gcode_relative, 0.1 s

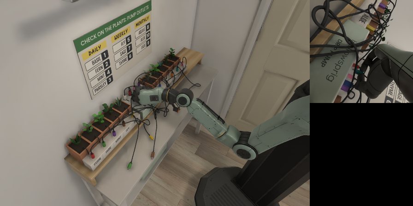R 373 -635 187, -3 -98 -21, 100 -3 1, 0, tips 22 41 129, 25 66 132, 8 54 75, -13 52 67. Base. Camera 733 48 884, -39 -57 -72, -83 56 0

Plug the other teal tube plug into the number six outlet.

G91 G1 X0.0 Y-0.3 Z-3.1
